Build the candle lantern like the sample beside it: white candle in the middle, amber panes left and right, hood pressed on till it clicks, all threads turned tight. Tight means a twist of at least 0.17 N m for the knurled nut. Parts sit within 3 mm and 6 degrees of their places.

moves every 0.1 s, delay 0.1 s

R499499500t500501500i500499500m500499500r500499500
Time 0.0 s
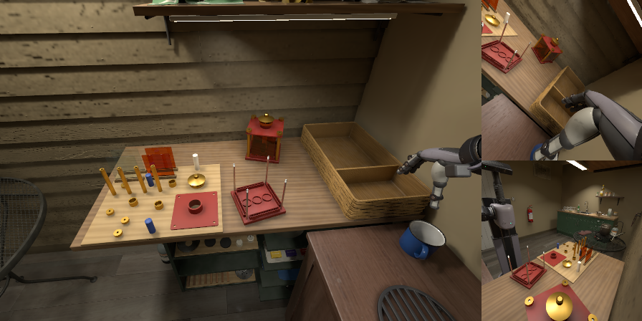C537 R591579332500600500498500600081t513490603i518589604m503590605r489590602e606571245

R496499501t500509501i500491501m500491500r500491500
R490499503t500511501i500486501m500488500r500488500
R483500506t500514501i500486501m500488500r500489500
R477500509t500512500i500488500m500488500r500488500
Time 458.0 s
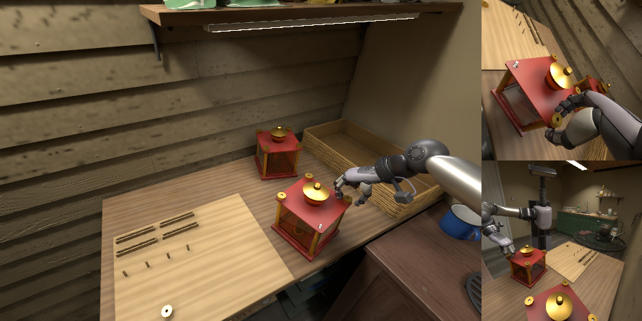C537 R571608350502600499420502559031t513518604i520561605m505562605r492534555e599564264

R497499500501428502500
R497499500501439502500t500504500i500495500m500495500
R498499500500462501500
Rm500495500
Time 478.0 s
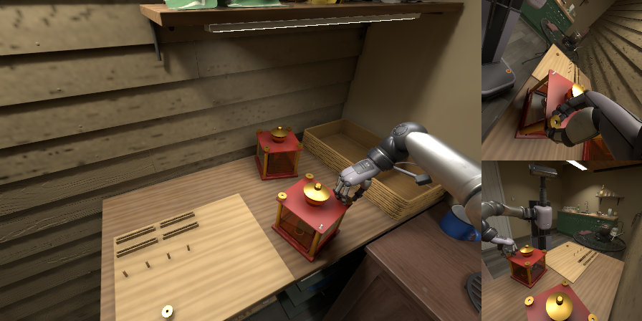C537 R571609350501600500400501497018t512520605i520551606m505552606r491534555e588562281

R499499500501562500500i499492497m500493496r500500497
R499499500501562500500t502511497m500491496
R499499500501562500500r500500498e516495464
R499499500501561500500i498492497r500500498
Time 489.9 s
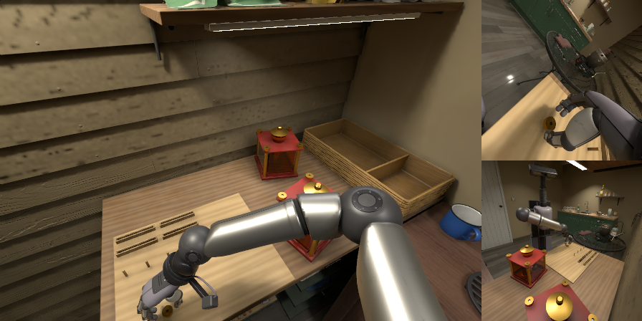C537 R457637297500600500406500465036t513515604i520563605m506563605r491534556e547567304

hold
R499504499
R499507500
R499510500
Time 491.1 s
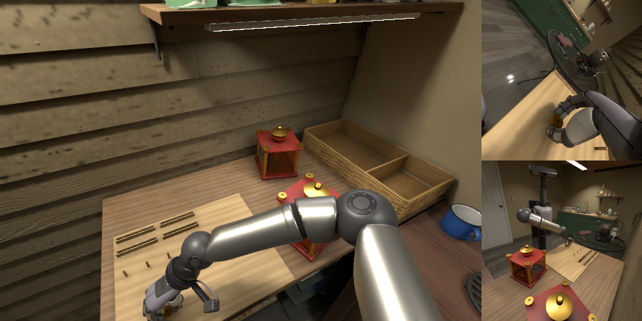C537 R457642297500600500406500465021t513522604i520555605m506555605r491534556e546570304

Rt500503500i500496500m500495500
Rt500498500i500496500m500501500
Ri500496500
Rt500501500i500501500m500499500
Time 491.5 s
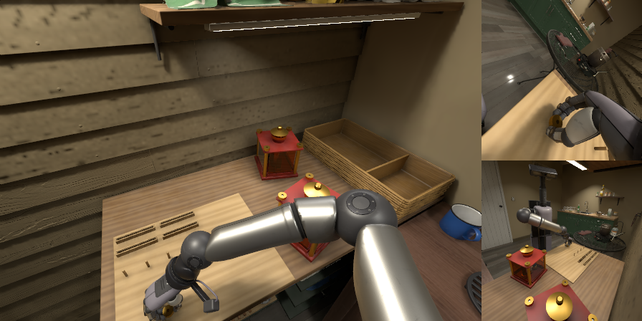C537 R457642297500600500406500465019t513521604i520552605m506554605r491534556e546570304

Rt500508499i499499500m500495499r500500499
Rt501510498i499498499m499494498r500500497
hold
Rt500509498i500496498m500495498
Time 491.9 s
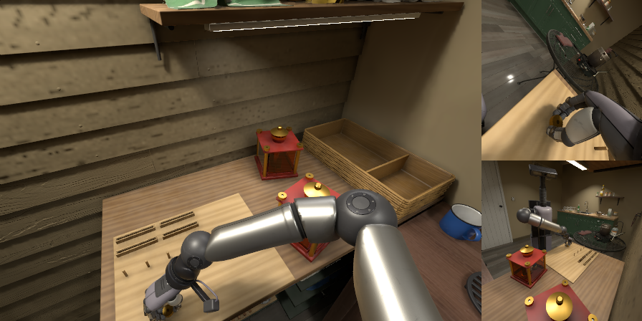C537 R457642297500600500406500465017t513523604i520551605m505553605r491534553e546570304

Rt500510498m500494498r500500498
Rt500511498i499495499r500500498
Rt500512497i499495499m500493498r500500498
R500499499m500492497r500500498
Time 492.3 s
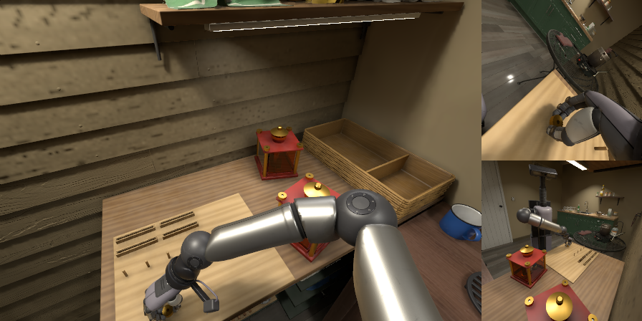C537 R457642297500600500406500465016t513523604i520551605m505553605r491534551e546570304

R500494499t500513496i499494498r500501498
R500488499r500501498
R500483499r500501498
R499482499t501514496r500501498e503494499
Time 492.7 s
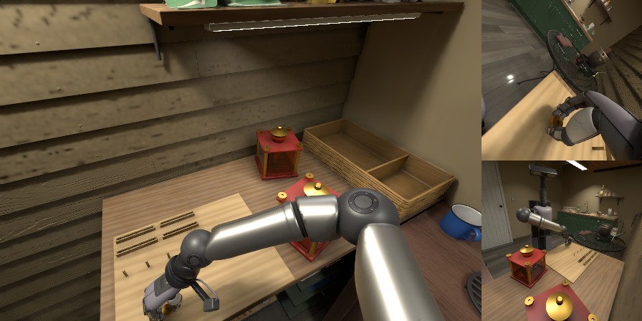C537 R457640297500600500406500465016t513524604i520551605m506553605r491535549e546569304

R499486499m499491496
Rr500501499
Rt501515496i499494498
hold
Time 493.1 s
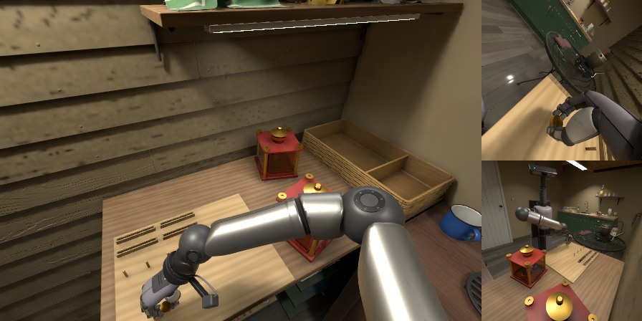C537 R457636297500600500406500465015t513524604i520550605m505553605r491536547e547567304

R500500500t501515495
Rt501516495
Ri499493498m500490496 B498496496
B494485485
B487470470
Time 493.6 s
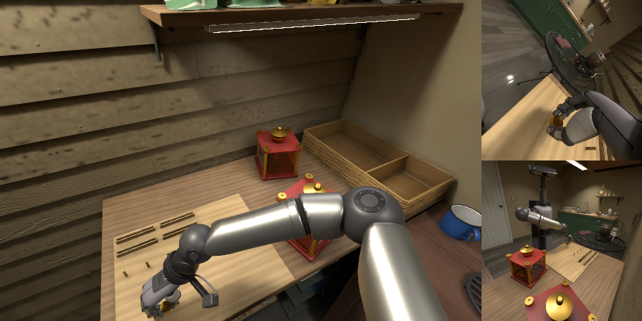C538 R457636297500600500406500465015t513524604i520550605m506553605r491536547e551568302

B481458458
B478453453
B480455456
B484464465
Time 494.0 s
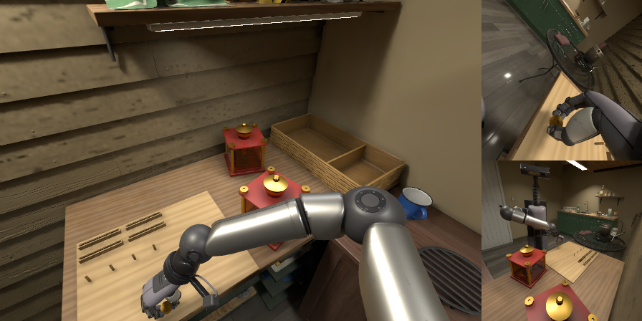C537 R457636297499600500406500465015t513524604i520550605m506553605r491536547e550567302

R496500500500500499500 B491480479
hold
hold
hold
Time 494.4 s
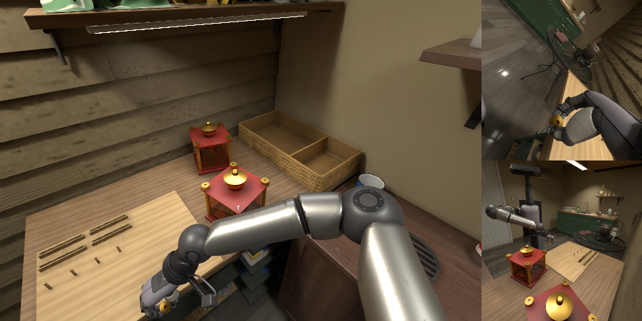C537 R456636297500600500406500465015t513524604i520550605m506553605r491536547e546567304

hold
R503499499
hold
hold
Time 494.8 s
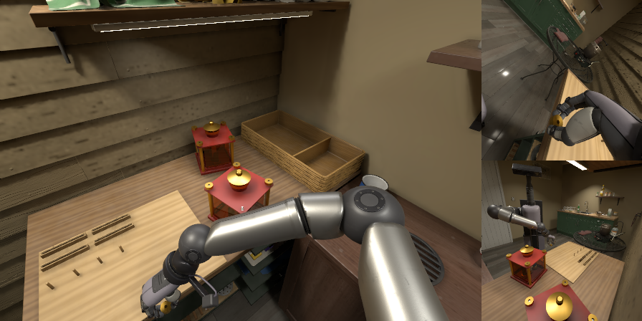C537 R457636297500600500406500465015t513524604i520550605m506553605r491536547e547567304

hold
hold
hold
R503497503500499500500
R507493507500498500500
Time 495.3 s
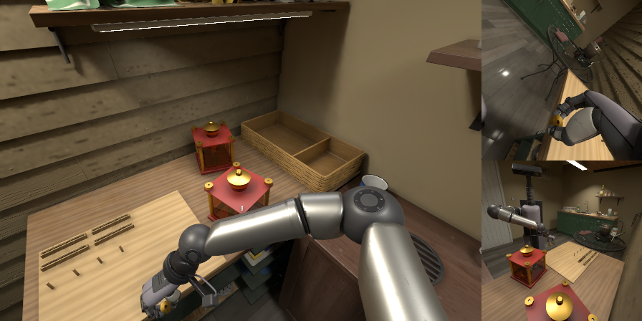C537 R457636297500600500406500465015t513524604i520550605m506553605r491536547e547567304

R514486517500497500500
R522479525500495500500
R528472532500493500500
R533469537500492500500
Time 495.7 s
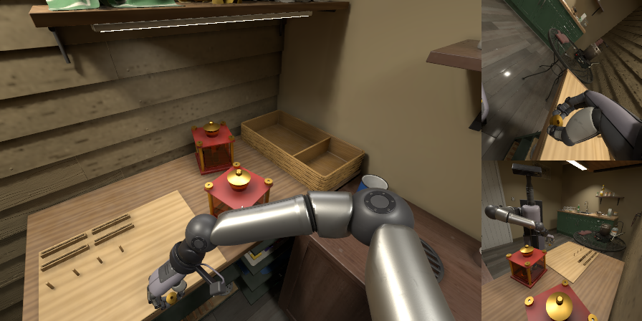C537 R461633301500600500408500462015t513524604i520550605m506553605r491536547e552568303

R535467539500492500500
R535466541500491500500
R535465541500491500500e512499496
R535465541500491500500e508499497
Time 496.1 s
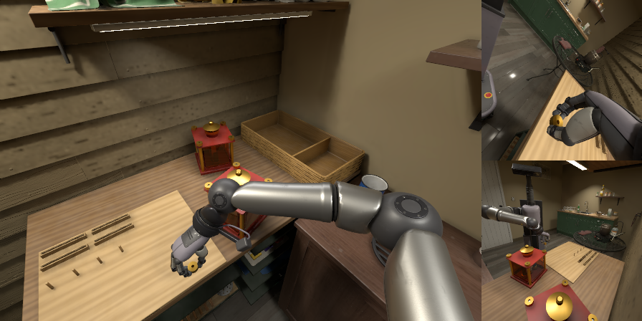C537 R474621316500600500412500452015t513524604i520550605m506553605r491536547e561568300

R536466540500492500500
R536466540500492499500
R536466541500491499500
R535469541500491499500
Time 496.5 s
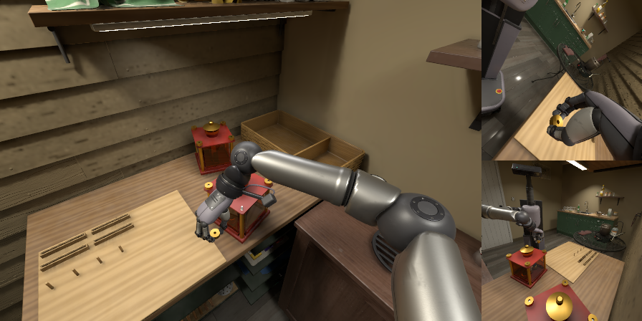C537 R486609330500600500417500444015t513524604i520550605m506553605r491536547e561566300

R533479538500492500500
R529491533500493500500
R520501523500495500500
R511506513
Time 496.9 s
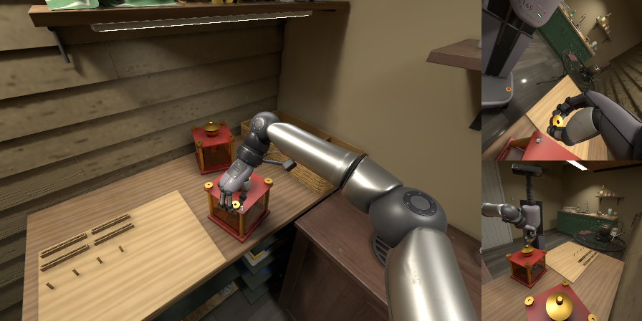C537 R498602343499600500423499436015t513524604i520550605m506553605r491536547e557565301

R504507505
R501505501
R499503499
R499502499
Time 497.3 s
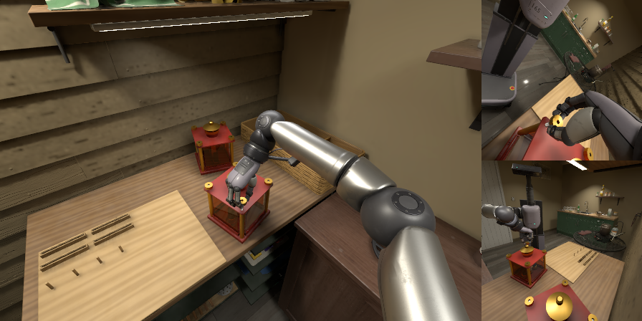C537 R500605345499600499424499435015t513524604i520550605m506553605r491536547e556566302

hold
hold
hold
hold
hold
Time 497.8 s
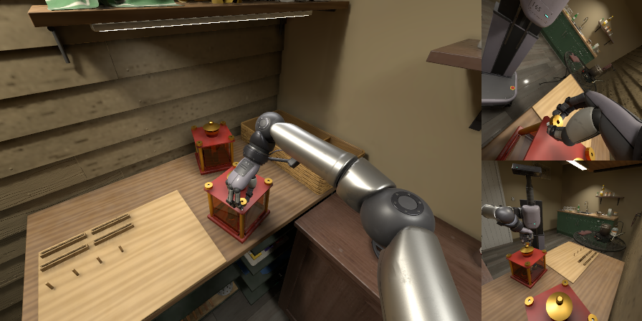C537 R500605345500600500424499435015t513524604i520550605m506553605r491536547e556567302

R498499498t502516495i499494498
R498498498
hold
hold
hold
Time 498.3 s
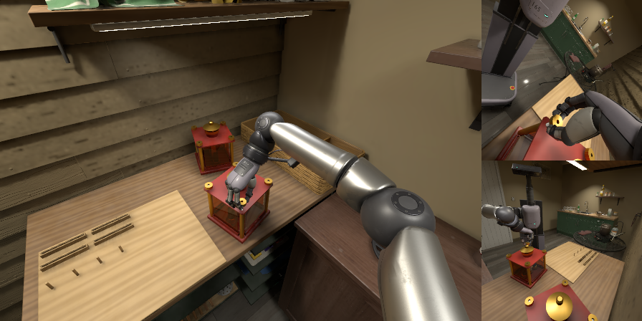C537 R500605345500600500424499435015t514524604i520550605m506553605r491536547e556566302

hold
R499501499
R499502499
R499503499
R499503499
R499504499
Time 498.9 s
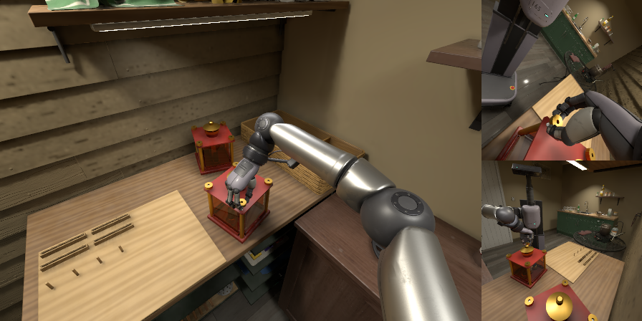C537 R499606345500600500424499435015t514524604i520550605m506553605r491536547e556567302

R500504499
R500505499
R499506499
hold
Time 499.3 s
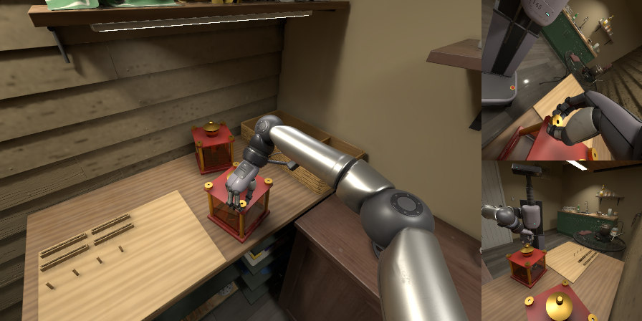C537 R500607345500600500424499435015t514524604i520550605m506553605r491536547e556567302

R499502499
R499499499
hold
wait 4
R499499499500510500500
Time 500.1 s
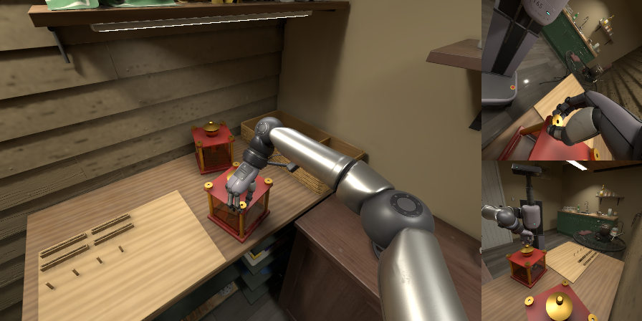C537 R500608345500600500424499435015t514524604i521550605m506552605r491536547e556568302

R499498499501521499500t500515495i498495498m498490496
R499497499501530499500
R499497499501534499500t500514496i499495498m499491496
R498497499500544500500t500513496
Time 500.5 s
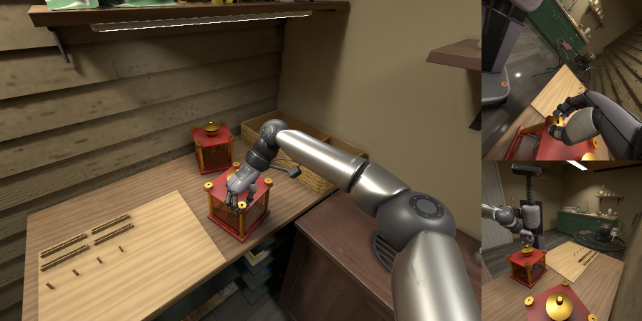C537 R499608345501600500409501459015t514524604i520551605m505553605r491536547e564566299

R498498499500554500500e537485478
R498498499500562500500t499512496
R498498499501564500500
R497497499501562501500
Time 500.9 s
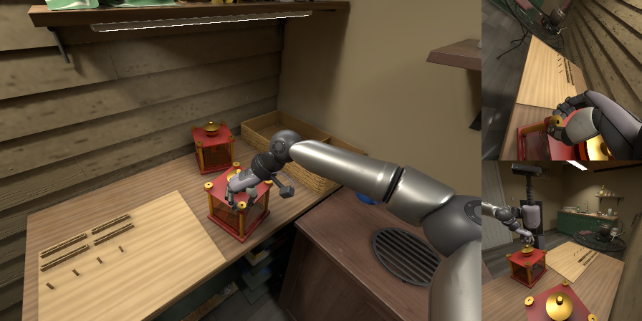C537 R499608345502600500403502524016t513523604i520550605m505553605r491536547e575559291

R498497499501559501500i499496499m499492497e489438476
R498498499501557501500t501513497
R499498500500556501500
R499498500500557500500i499497499
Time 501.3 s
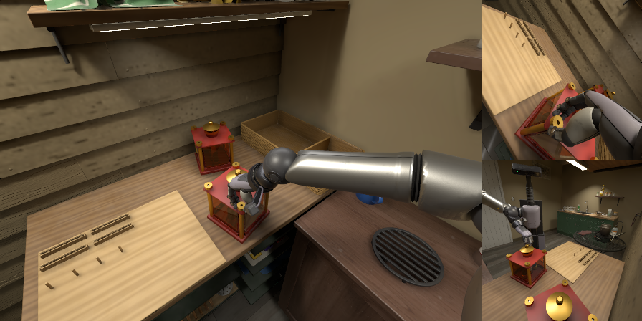C537 R499608345501600499439501579015t511524604i520550605m504553606r491536547e568538283

R499498500500560500500m500491496e435452483
R500498500501563499500
R500498500501566499500
R500498500501567499500e436492499
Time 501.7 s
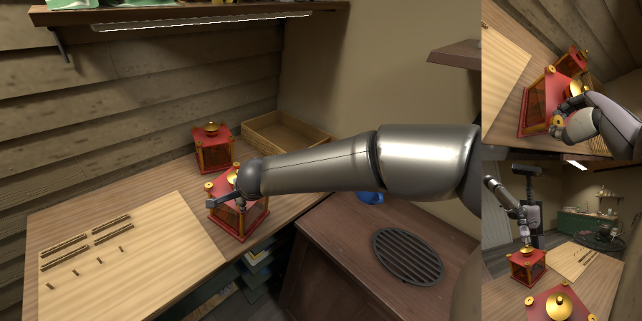C537 R499608345500600499504501600015t512524604i520551605m505553606r491536547e546524279

R500498500501567499500
R500498499501560499500t501508498i499497499m500494497
R499498498501540499500t500502500i500499500m500499500
R500498497500513500500t500499500i500501500m500501500
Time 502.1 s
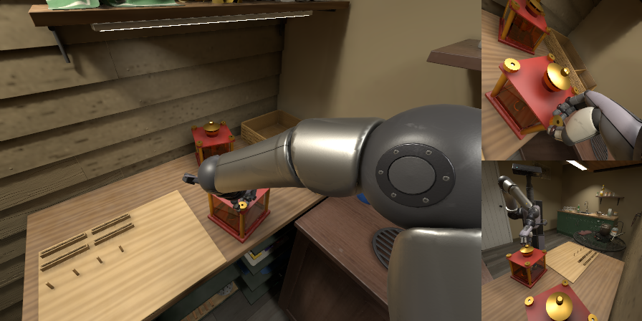C537 R500608345500600500567500574016t512524605i520551605m505554606r491536547e529525280

R500498497500479500500t500498500i500503500m500502500
R500499497500452500500t500496500i500504500m500503500
R500499498500436500500t500495500i500507500m500506500r500500501e552493493
R499500498500431500500t500495500i500507500m500506500r500499504
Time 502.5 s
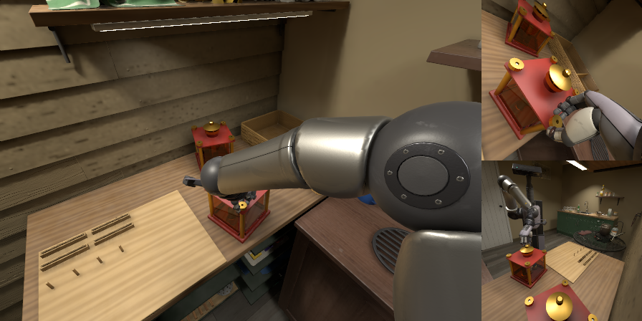C537 R500608345500600500543500590022t512521605i520555605m505557606r491536547e533523279

R499500499500433501500t500497500m500504499r500498505
R499500499500436501500m500501499r500498506e571527511
R499499499500440500500e573544517
R500499500500443500500r500500503
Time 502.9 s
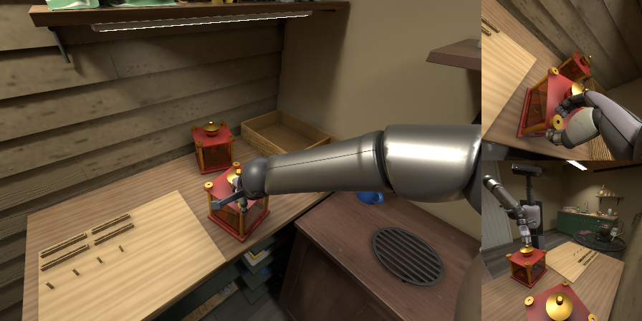C537 R499608345500600499460501592031t512517605i520561605m505561605r491534554e560530281

R501499500500444500500
R501499500500443500500m501500500
R500499500501441501500
R500499500501437501500
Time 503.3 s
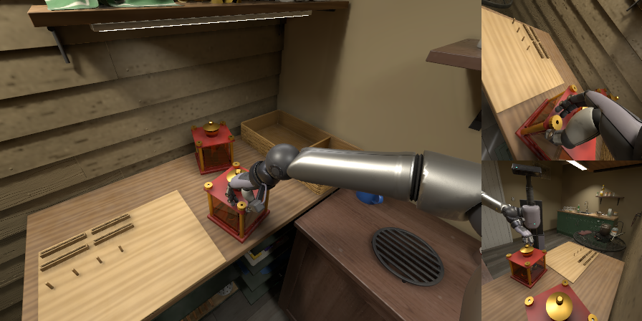C537 R499608345501600499413502549032t512517605i520561605m505561605r491534555e574550288

R500500500501433501500e486545527
R499500499500430501500
R498500499500429501500
R498499498500428501500
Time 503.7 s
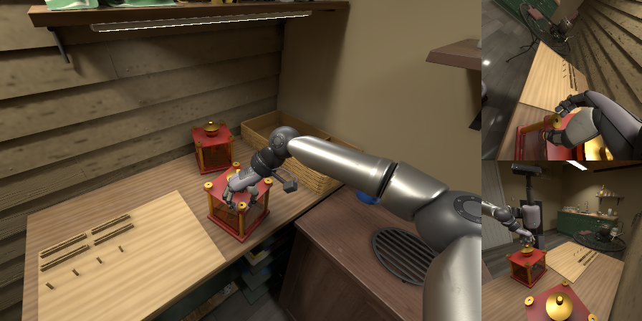C537 R499608345501600500404501473032t512517605i520561605m506561605r491534555e566563297

R499499498500431501500t501504500i500497500m500497500
R499499498500450500500t501506500i500495500m500495500
R499498498500473500500i500495500
R500498499t500505500i500495500m500495500
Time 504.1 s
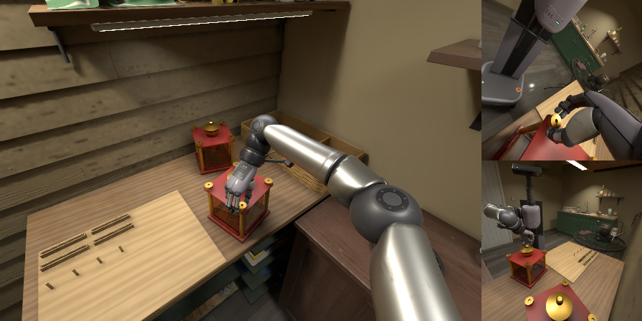C537 R499608345500600500438500422024t513521605i520557605m506557605r491534555e550566303

R501499499500501499500t499500500i500495500m500495500e501504500
R500499499500521499500i500495500m500495500
R499500499500544499500i500495500m500495500
R500499499501561499500t500505499i500499499m500499499
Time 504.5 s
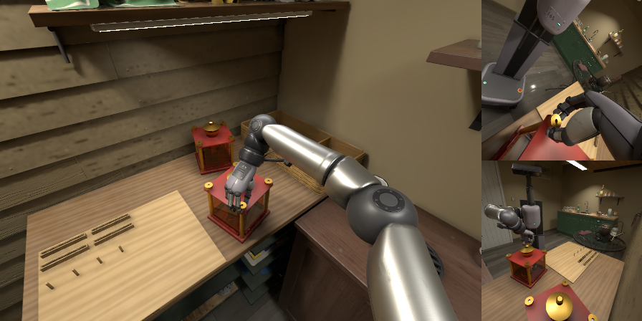C537 R499608345501600500425501434020t512521605i520553606m506553606r491534555e556566302

R500499499501569500500t501510498i499497499m499497498r500500499
R500499500501571500500t502514496i498495498m499495497r500500498e552479470
R499499499501571501500i498493498m499492497
R498498499501568502500r500500498
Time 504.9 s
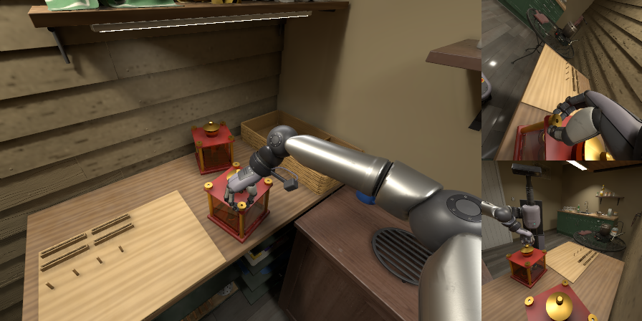C537 R499608345502600500400502498016t512524604i520553605m505553605r491534554e569561295

R498498499501563502500t501511497r500500498
R498499499500560501500r500500498e481437475
R498499498500558501500m500494498r500500498
R498499498500557501500
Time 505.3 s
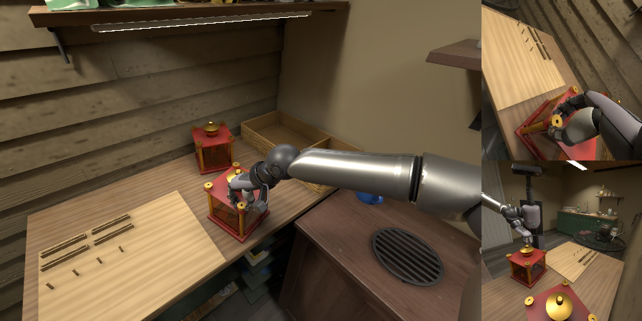C537 R499608345501600500424501565016t511524604i520552605m505553605r491534551e573546286

R499499499500558501500r500501498e426438474
R500499499500560500500e421453477
R500499499501564499500
R500499499501568499500t504511497m500493497r500501498e426485489
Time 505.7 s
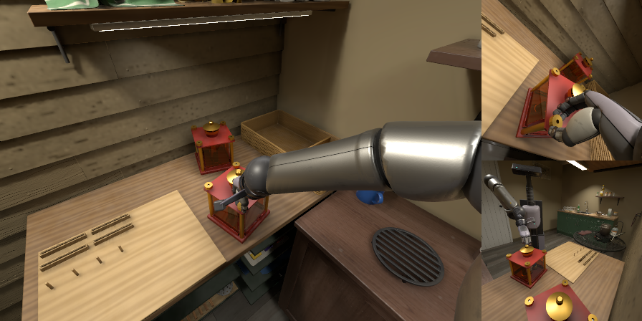C537 R500608345500600499490501599016t511524604i520552605m505553606r491535549e545522276

R499499499501571499500
R499499499501571499500e443511505
R498499498501554499500
R498499497500532500500
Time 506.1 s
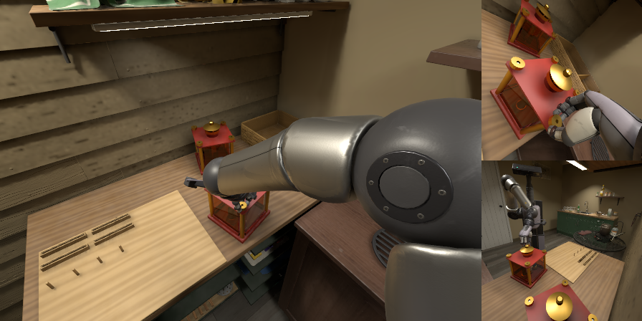C537 R500608346500600500558500582016t512524604i520552605m505553605r491536548e528522276

hold
hold
R498499498
hold
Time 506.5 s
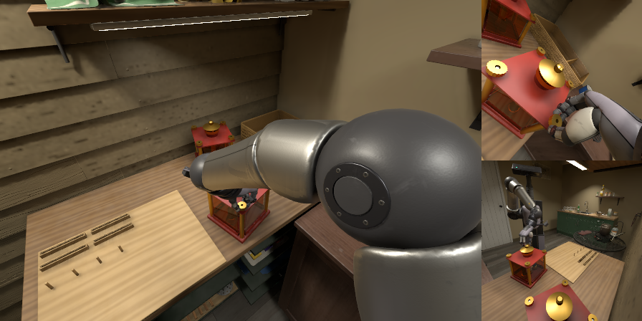C537 R500608345500600500572501569016t512524604i520553605m505553605r491536548e523524277

Rt500507498i499495498m500496498
R498499498500498500500t500502500i500499500m500499500
R498499499500491500500t500499500i500501500m500501500
R499499499500471500500t500497500i500502500m500502500
R499499499500450500500t500496500i500503500m500503500e537488493
R499499499500436500500t500495500i500507500m500505500r500500501
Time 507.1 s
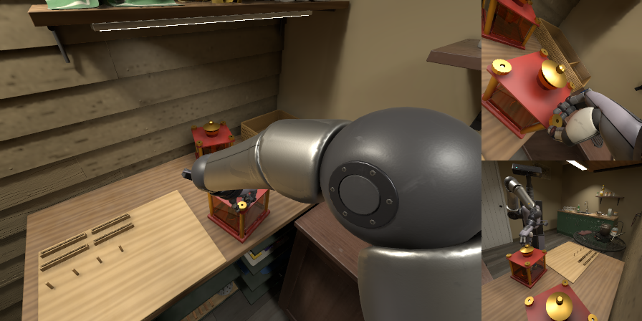C537 R500608345500600500559500581021t512522604i520555606m504556606r491536548e528522276

R499499498500432501500m500505500r500499504
R500500498500432501500e573510509
R499500498500434501500t501499500m501502499r500499505e584530519
R499500500500438500500r500499504
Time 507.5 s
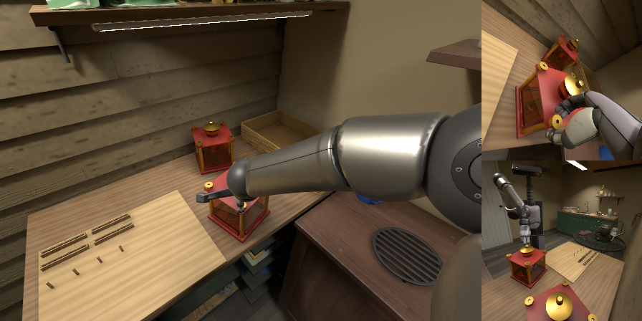C537 R499608345500600499485501599030t512518604i520561606m504561606r491535551e550524278

R501500501500442500500m501500500
R501499501501444500500r500499502
R501499500501443500500
R501499500501441500500
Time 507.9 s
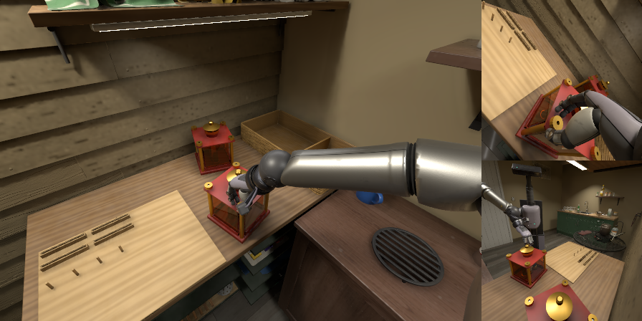C537 R499608345501600499432501573031t513518604i520561606m506561605r491534555e568539284

R501499500500437501500e505557525
R500499500500433501500
R499499499500430501500
R498499499500428501500
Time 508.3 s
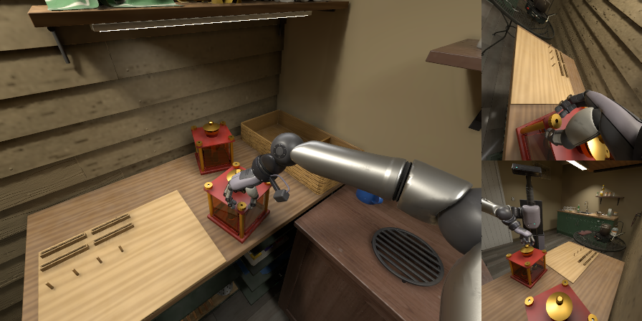C537 R499608345501600500400501502031t513518604i520561606m506561605r491533555e570560294

R498499498500428501500
R498499498500432501500t500503501i500495500m500495500
R499499498500452501500t500504501i500494500
Rt500505500i500494500m500495500e474507508
